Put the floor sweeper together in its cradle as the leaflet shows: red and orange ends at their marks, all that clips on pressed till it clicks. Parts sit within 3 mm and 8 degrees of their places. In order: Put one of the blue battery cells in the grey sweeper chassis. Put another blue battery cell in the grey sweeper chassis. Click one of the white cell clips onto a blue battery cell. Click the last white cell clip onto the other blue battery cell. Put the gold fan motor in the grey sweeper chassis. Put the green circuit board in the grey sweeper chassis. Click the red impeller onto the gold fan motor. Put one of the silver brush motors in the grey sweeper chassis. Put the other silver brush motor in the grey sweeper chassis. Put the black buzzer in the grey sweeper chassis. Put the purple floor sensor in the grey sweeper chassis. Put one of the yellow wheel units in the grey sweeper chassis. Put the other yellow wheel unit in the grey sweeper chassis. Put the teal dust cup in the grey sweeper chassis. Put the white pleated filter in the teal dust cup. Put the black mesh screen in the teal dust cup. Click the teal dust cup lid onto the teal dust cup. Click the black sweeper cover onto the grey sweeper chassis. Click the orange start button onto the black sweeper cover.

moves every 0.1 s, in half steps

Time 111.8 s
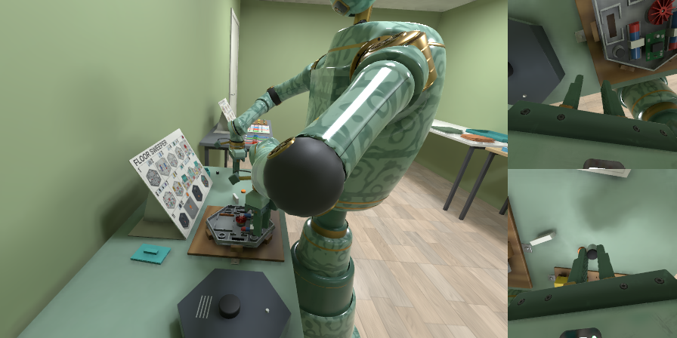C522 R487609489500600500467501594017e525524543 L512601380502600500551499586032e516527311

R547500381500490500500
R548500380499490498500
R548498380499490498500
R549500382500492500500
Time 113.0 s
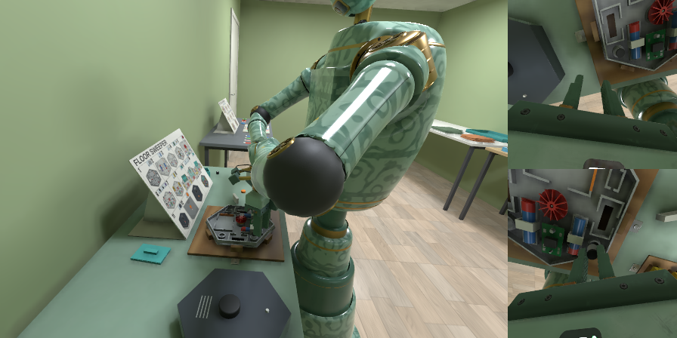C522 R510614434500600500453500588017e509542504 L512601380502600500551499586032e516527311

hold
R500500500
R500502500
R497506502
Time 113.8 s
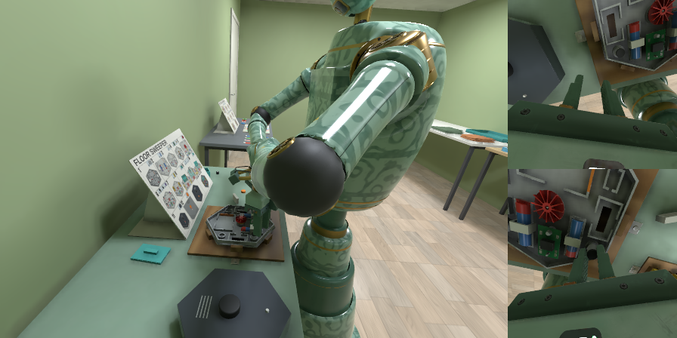C522 R510616434501600500453500588017e509543504 L512601380502600500551499586032e516527311

hold
R500508500
R500516500
R500512500
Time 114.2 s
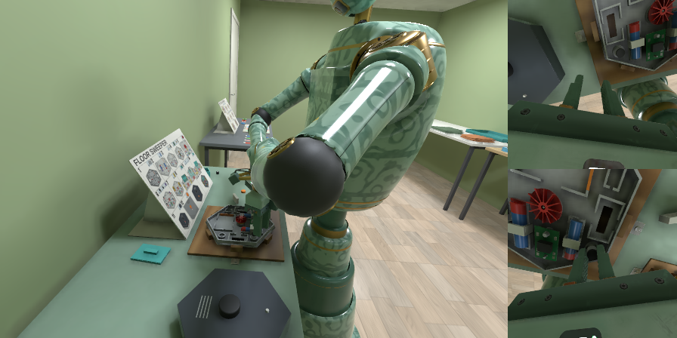C522 R510618434501600500454500589017e510544504 L512601380502600500551499586032e516527311

hold
hold
R500500500500500500515
hold
hold
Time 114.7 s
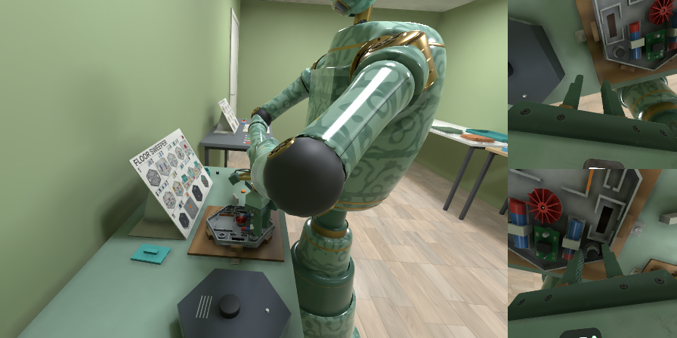C522 R510618434501600500453500589032e510544504 L512601380502600500551499586032e516527311

hold
R500488500
R498470501
R489466519500502500500
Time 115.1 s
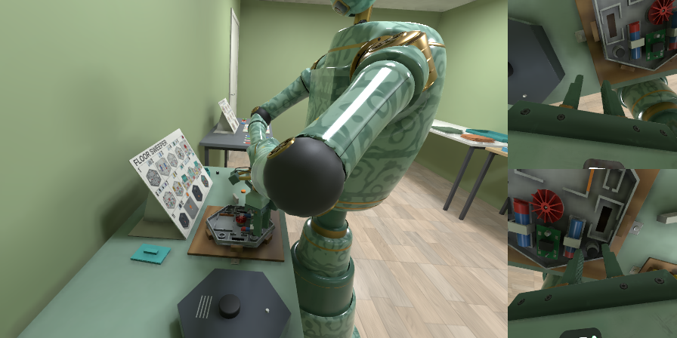C522 R509615434501600500453500588032e509542504 L512601380502600500551499586032e516527311

R475476552500508500500
R460490581499512498500
R452500598499514498500
R449506605500516500500
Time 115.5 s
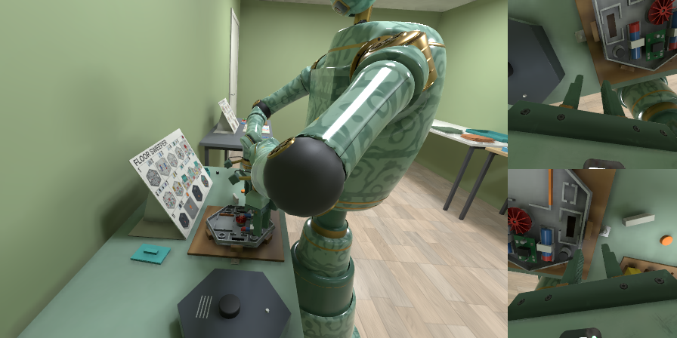C522 R501612450501600500460501592032e511537518 L512601380502600500551499586032e516527311

R447508606500516500500
R446508604500516500500
R447508606501514502500
R447506606501514502500
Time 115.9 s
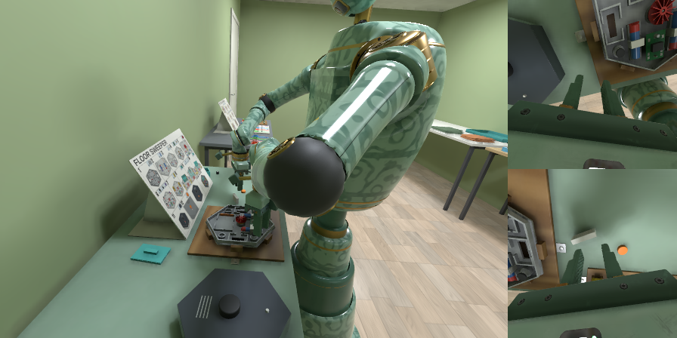C522 R490614473501600500471501596032e518531533 L512601380502600500551499586032e516527311

R447506606500516500500
R447508606500516500500
R449508605500516500500
R449506605500516500500
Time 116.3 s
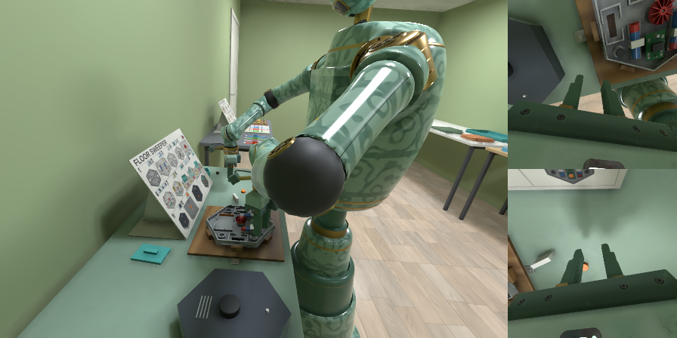C522 R478616496501600499483501599032e523526540 L512601380502600500551499586032e516527311

R449506605501516502500
R449506605501516502500
R449508605501516502500
R452506598501514502500
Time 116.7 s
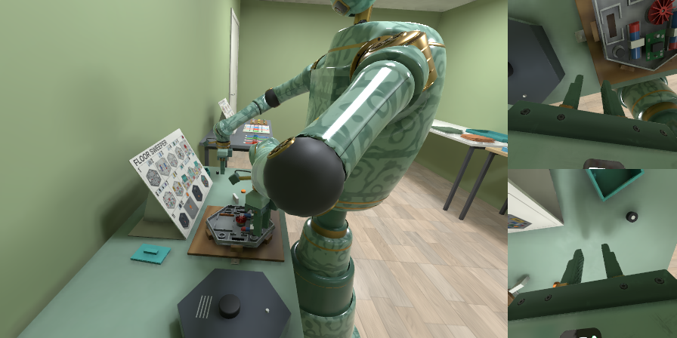C522 R467618518501600499495501600032e524525541 L512601380502600500551499586032e516527311

R458504585500512500500
R468504564500510500500
R477502546503506501500
R488502525503504501500
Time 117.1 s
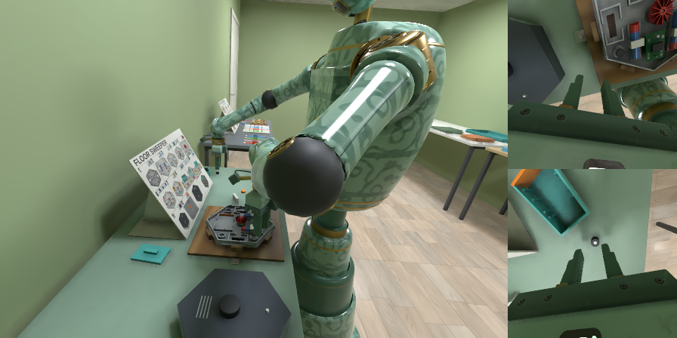C522 R460619534501600499502501600032e521527538 L512601380502600500551499586032e516527311

R495500510
hold
hold
R501516497501500502506
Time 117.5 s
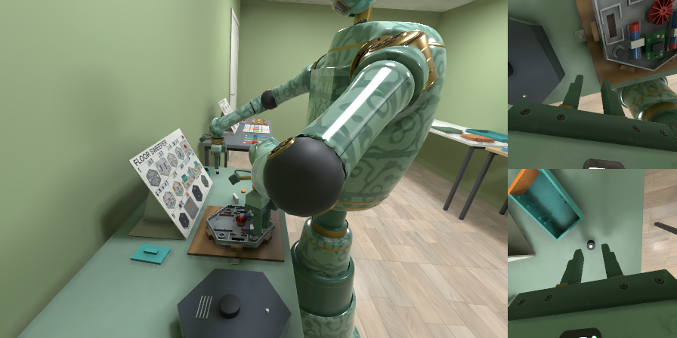C522 R459619535501600499503501600032e520527537 L512601380502600500551499586032e516527311

R501532494
R501534494501498502500
R501528497
R503514501
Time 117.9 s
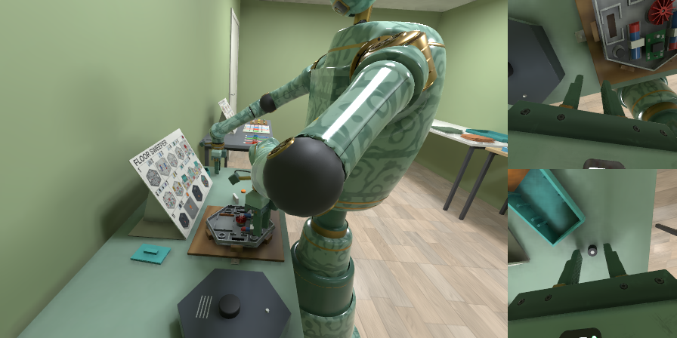C522 R459626534500600500503500600038e519531534 L512601380502600500551499586032e516527311

R502504499
hold
hold
R500498500500500500462
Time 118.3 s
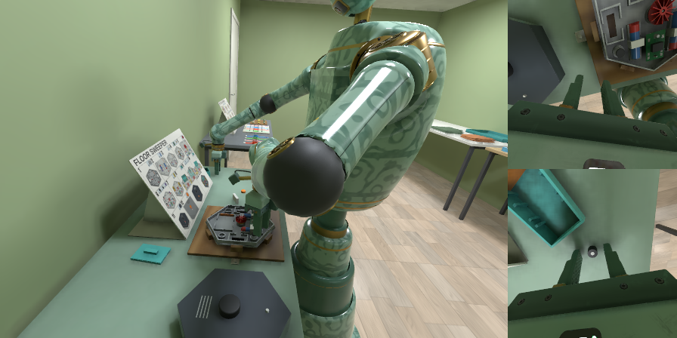C522 R459626534500600500503500600038e519531533 L512601380502600500551499586032e516527311

hold
hold
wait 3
R500496500
R501478497
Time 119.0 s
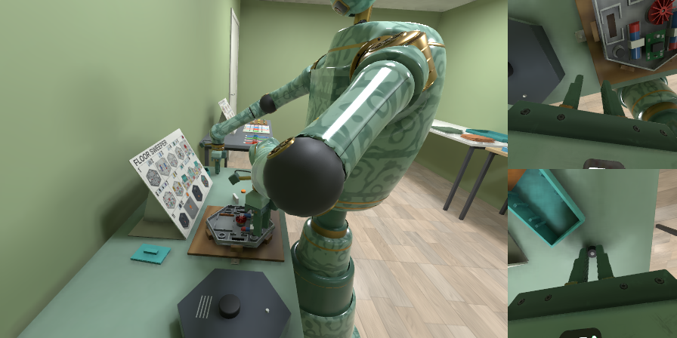C522 R459626534500600500503500600015e519531534 L512601380502600500551499586032e516527311

R499458491500502500500
R497440466498506501500
R496434438497508499500e498462523
R493442409499512498500
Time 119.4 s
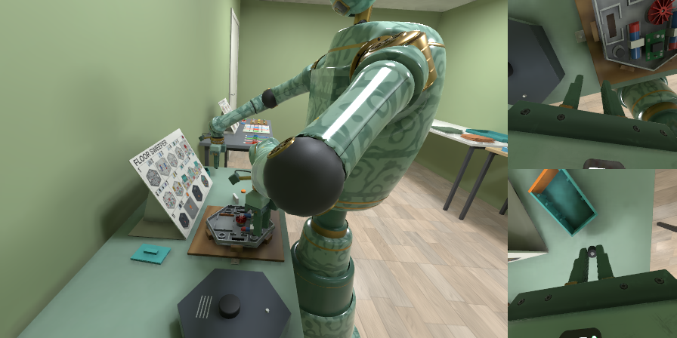C522 R458616529499600500505500600015e521525539 L512601380502600500551499586032e516527311

R491456387499516498500
R489470373499518498500
R489480373499518498500
R488484372500518500500
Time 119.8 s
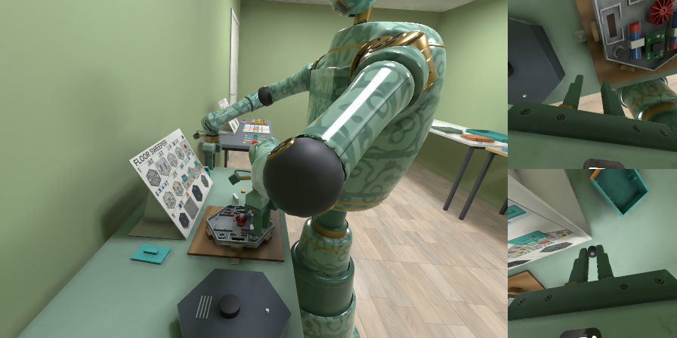C522 R456608505500600500517500598015e514523533 L512601380502600500551499586032e516527311

R489484373498518501500e453500442
R491486372498518501500
R488486372500518500500
R488486372500518500500
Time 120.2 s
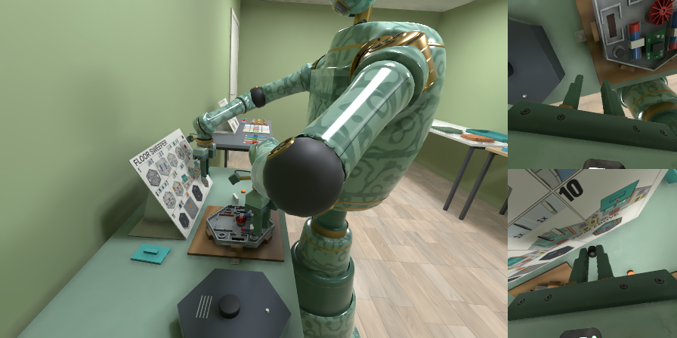C522 R454605474500600500532500595015e504524519 L512601380502600500551499586032e516527311

R490484375498516501500
R493486390498514501500
R493490409498514501500
R494492432498510501500
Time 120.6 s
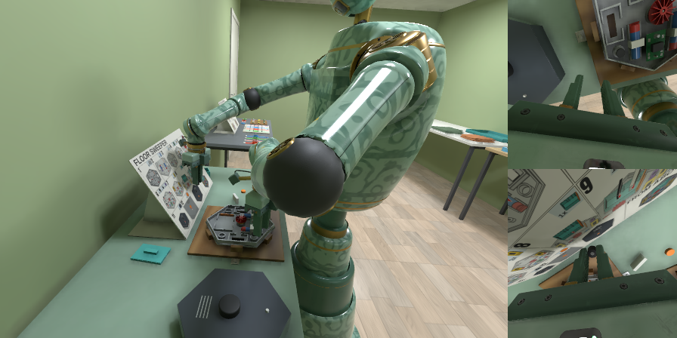C522 R451602450500600499543501590015e498525502 L512601380502600500551499586032e516527311

R498494456500506500500
R499496479
hold
hold
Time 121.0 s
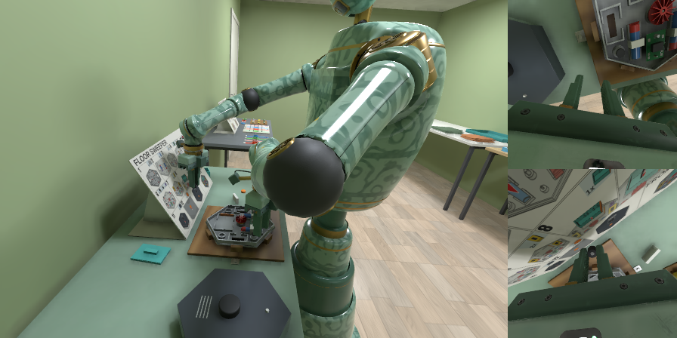C522 R451601444500600499546501589015e496525496 L512601380502600500551499586032e516527311

hold
B499499503
B497496511
B494492523
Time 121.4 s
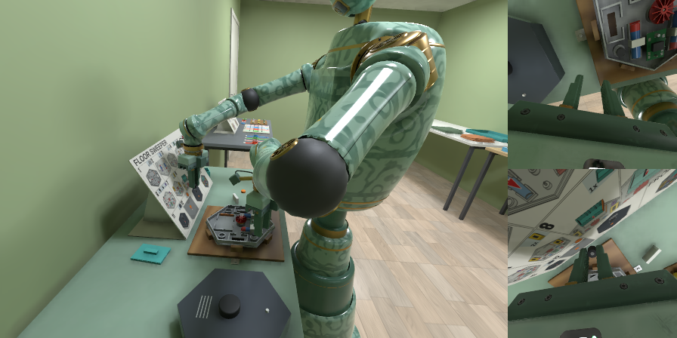C522 R451601443500600499545501589015e496525496 L513601380502600500551499586032e518527311

R503498501 L503498501 B490488536
B487485547
B485481556
B483478564
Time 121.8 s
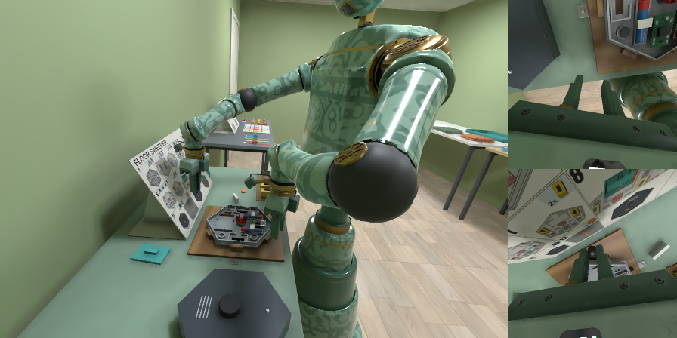C522 R455601432500600499532501595015e492525491 L525600378502600500538499593032e539527311

B482476571
B481475574
B480474576
B480473577
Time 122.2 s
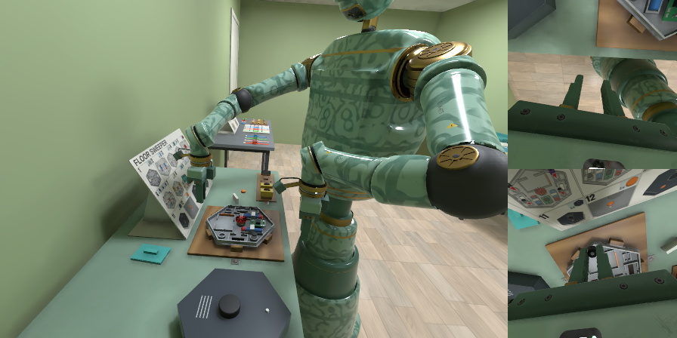C522 R464601417500600499510501599015e488525482 L544601380502600501517499599032e573527317

B480474574
B481476571
B484479563
B486481555
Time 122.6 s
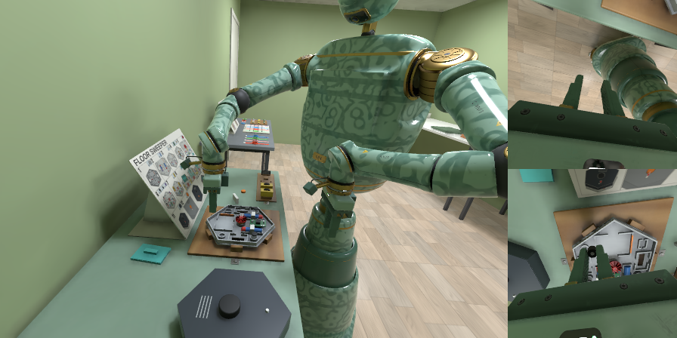C522 R476601404500600499489501599015e485525473 L562600385501600501495499600032e604527329

B488485545
B490489534
B493492523
hold
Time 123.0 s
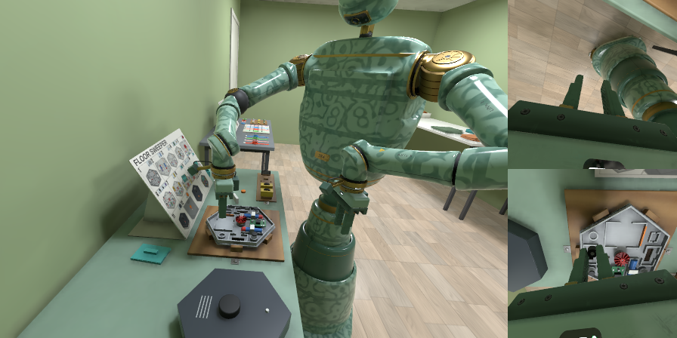C522 R483601399500600499478501598015e485525468 L571600389501600501485499599032e618527338

hold
hold
hold
hold
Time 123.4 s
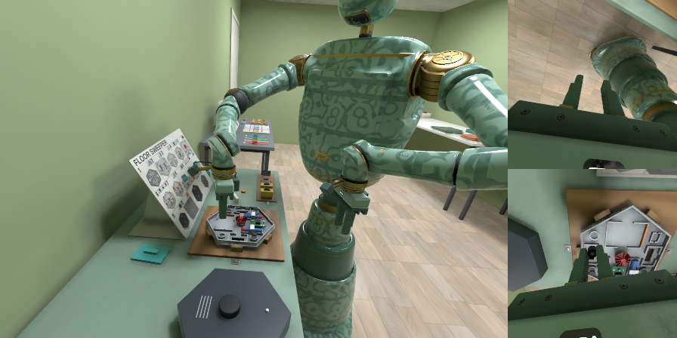C522 R483601399500600499478501598015e485525468 L571601389501600501484499599032e619527338

hold
hold
R497524502502500499500
R496550505504500499500
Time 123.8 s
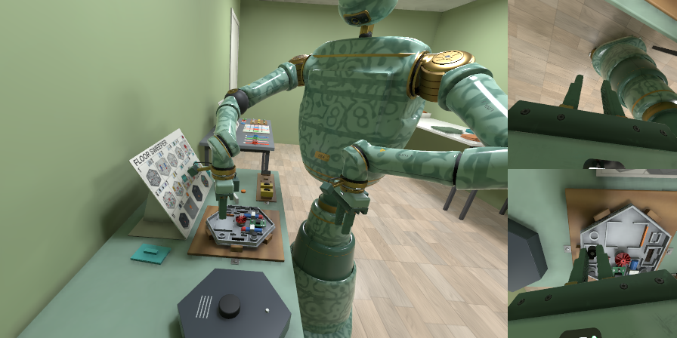C522 R483603399501600500478500598015e485526467 L571600389501600501484499599032e619527338

R496562505
R497562502
R498552501
R500534500
